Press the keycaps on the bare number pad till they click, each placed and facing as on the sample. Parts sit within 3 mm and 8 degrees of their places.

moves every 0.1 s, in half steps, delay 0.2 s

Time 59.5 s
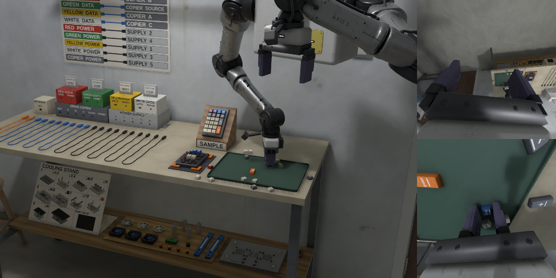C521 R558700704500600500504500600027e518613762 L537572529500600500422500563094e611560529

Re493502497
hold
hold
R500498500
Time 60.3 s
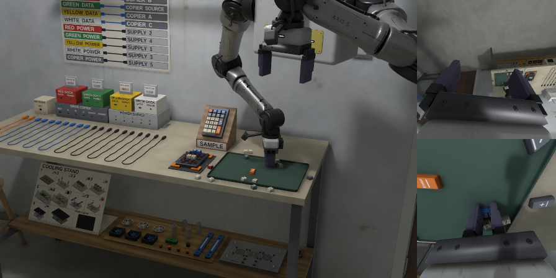C521 R558700704500600500504500600018e517614762 L537572529500600500422500563094e611560529

R451464511500442500500
R436474515500422500500e397482489
R428486519500410500500e388478480
R424496519500406500500e393474475
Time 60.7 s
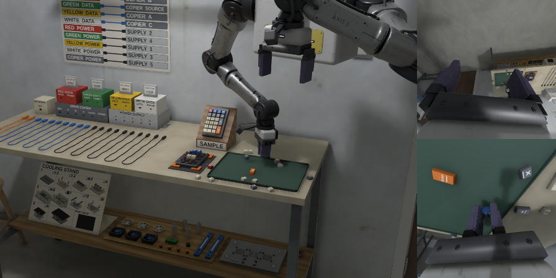C521 R550692706500600500472500596018e507610764 L537572529500600500422500563094e611560529

R424500521500404500500
R424500521502404500500
R424500519502404500500
R424500519500404500500
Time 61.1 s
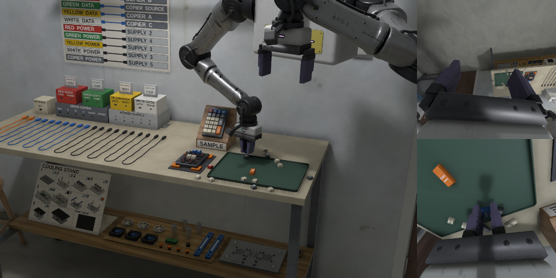C521 R534690710500600500416500555018e485604759 L537572529500600500422500563094e611560529

R422500519500402500500
R424500521500404500500
R424500519500404500500
R424502519500404500500
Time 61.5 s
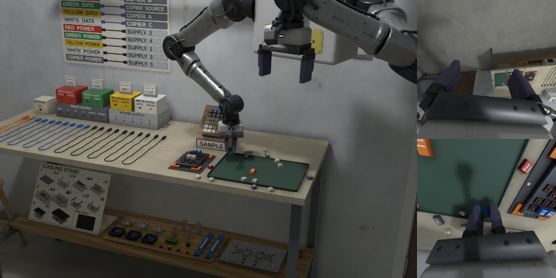C521 R518690714500600500401500486018e469595755 L537572529500600500422500563094e611560529

R426502519500408500500
R434504518500414500500
R448506516502430500500
R461508510500450500500
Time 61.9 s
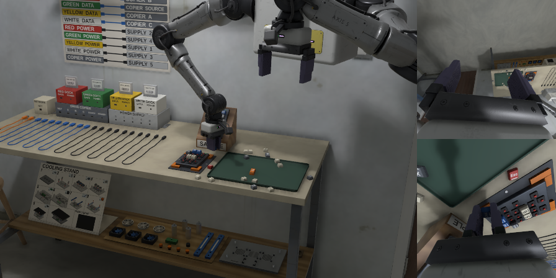C521 R502691719500600500433500426018e459585752 L537572529500600500422500563094e611560529

R475508506500468500500
R486506504500482500500e493498491
R494504501
hold
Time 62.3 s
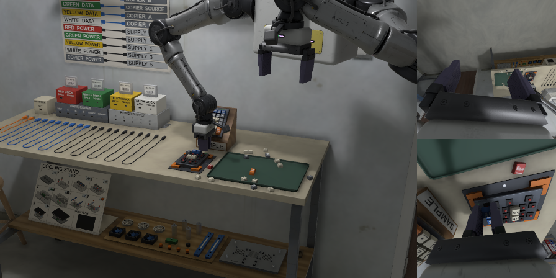C521 R494692721500600500462500408018e456580751 L537572529500600500422500563094e611560529

hold
R502500500
hold
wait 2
R500504500
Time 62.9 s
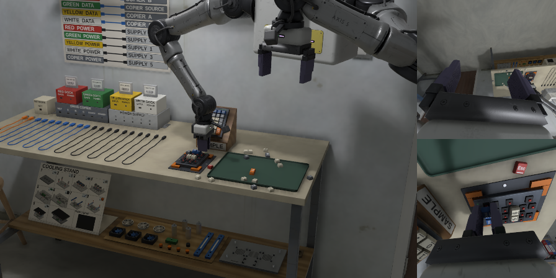C521 R494693721500600500463500407018e455581750 L537572529500600500422500563094e611560529

R500508500
R500508500
R500506500500500500515
R500502500500498500504
hold
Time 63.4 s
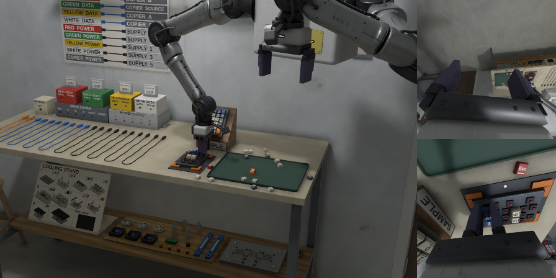C521 R494694721500600500463500407018e455581749 L537572529500600500422500563094e611560529

R500500500500500500500
hold
hold
hold
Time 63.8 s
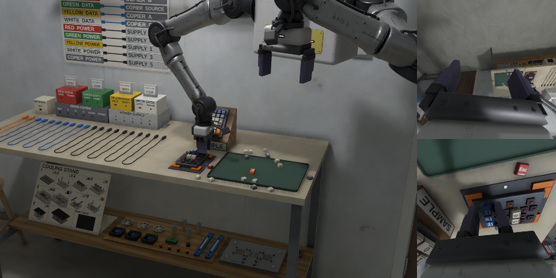C521 R494694721500600500464500407033e455582749 L537572529500600500422500563094e611560529

hold
R498498498
R494490487
R490486475
R491494479
